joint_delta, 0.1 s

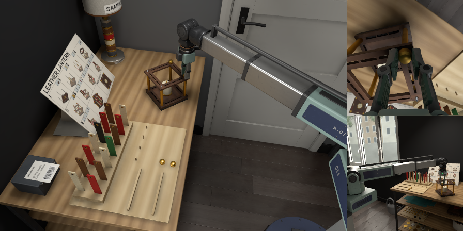R joints 37 92 187 187 0 -92 111, 719 -496 160, 0 0 -100, -54 84 0, 22. Torso joints 626. Base. Camera 604 458 917, 12 -66 -74, -98 -19 1

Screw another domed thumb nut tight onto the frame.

R500500500500501499877490 B500500500
